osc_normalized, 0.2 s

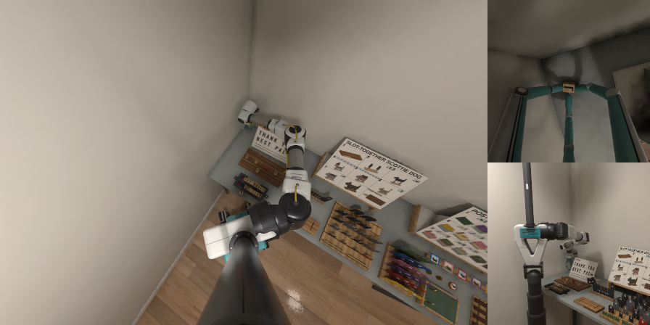R 719 -284 21, 16 -6 -99, -98 9 -16, 20, tips 0 -19 199, 15 10 199, -10 6 197. Base. Camera 32 -26 1145, 34 -11 -93, -31 -95 0

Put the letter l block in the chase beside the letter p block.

[0.000, 0.000, 0.000, 0.000, 0.000, 0.000, 0.95, 0.000, 0.000, 0.000, 0.000, -0.008, -0.001, 0.000, 0.000, 0.000, 0.000, 0.000, 0.000]
